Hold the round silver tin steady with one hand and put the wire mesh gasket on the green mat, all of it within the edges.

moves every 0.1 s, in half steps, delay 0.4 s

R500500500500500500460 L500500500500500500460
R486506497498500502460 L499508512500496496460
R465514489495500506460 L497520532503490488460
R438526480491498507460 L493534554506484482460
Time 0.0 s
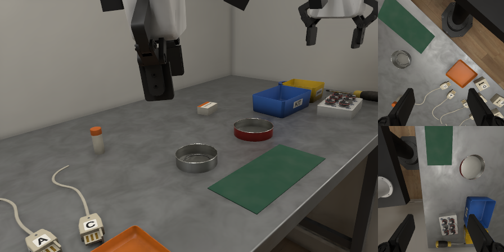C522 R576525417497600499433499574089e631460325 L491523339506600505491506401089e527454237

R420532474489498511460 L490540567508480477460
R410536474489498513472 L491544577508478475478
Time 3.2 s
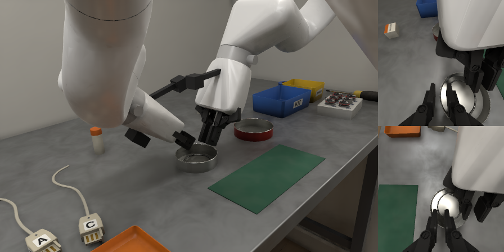C522 R505566391464587465430500572012e614463387 L492571400557566549560507421020e498485283

hold
L498500500
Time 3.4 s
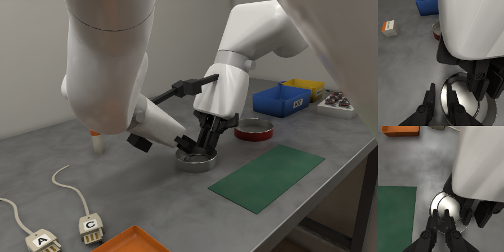C522 R504567390464587465430500572012e614464387 L493572400557566549561507421020e497485284

hold
L496500500
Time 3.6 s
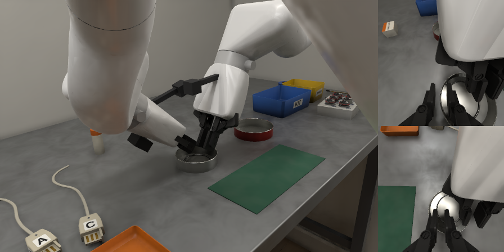C522 R504567390464587465430500572012e614464387 L493572400557566549561507421020e498485284

hold
L498502500
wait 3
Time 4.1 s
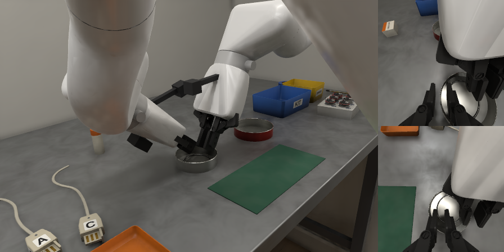C522 R504567390464587465430500572012e614464387 L493572400557566549561507421020e497485284

R494512495 L500500500500500500480
R489524491
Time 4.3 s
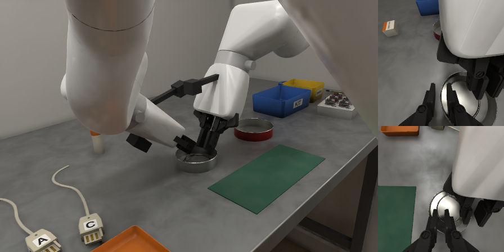C522 R504567390464587465430500572012e614464387 L492572400557566549561507421020e497485284

R487532487
R487528491502500502500
R489520491
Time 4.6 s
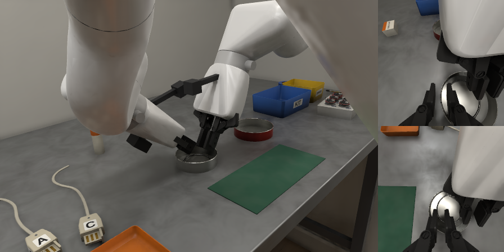C522 R504567390464587465430500572012e613464387 L492572400557566549561507421020e497486284

R495514493
R494506501
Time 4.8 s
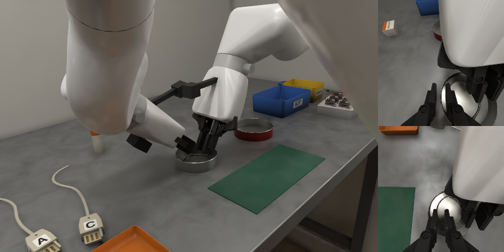C522 R503570389465587465430500571012e612465388 L492572400557566549561507421009e497486284

R493504505
R493502507
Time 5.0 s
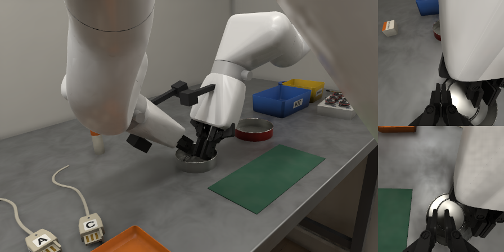C522 R502573388464587465430500571012e610467390 L492572400557566549561507421002e497486284

R495502508
R495496506
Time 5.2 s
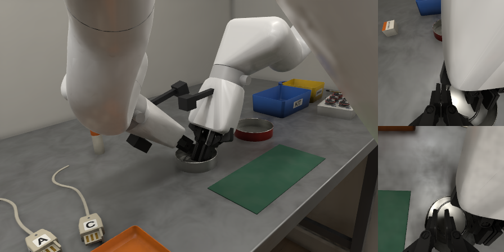C522 R501574387464587465430499571012e609467390 L492572400557566549561507421002e497486284

R500490502
R507490495
